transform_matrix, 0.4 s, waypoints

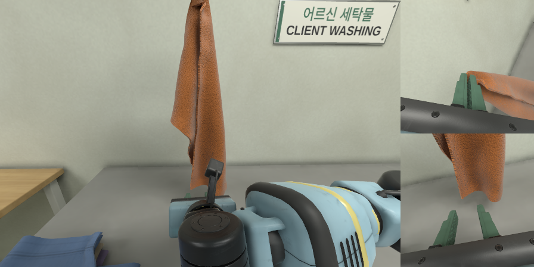R 531 6 150, 88 10 -46, 10 -99 -1, 35. L 623 2 590, 87 -29 -40, -46 -21 -86, 3. Base. Head 0 20. Camera 246 0 419, 94 0 -34, 0 -100 0
right matrix: 0.457 0.103 0.883 0.531 0.038 -0.995 0.097 0.006 0.889 -0.011 -0.458 0.150; gripper: 0.035
left matrix: -0.164 -0.464 0.871 0.623 -0.935 -0.208 -0.287 0.002 0.314 -0.861 -0.400 0.590; gripper: 0.003
base: 0.000 0.000 0.000
head: 0.001 0.349

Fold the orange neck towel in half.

right matrix: 0.466 0.034 0.884 0.534 0.006 -0.999 0.035 0.019 0.885 -0.011 -0.466 0.148
left matrix: -0.163 -0.468 0.869 0.623 -0.934 -0.210 -0.288 0.002 0.317 -0.859 -0.403 0.590; gripper: 0.000
head: 0.003 0.351
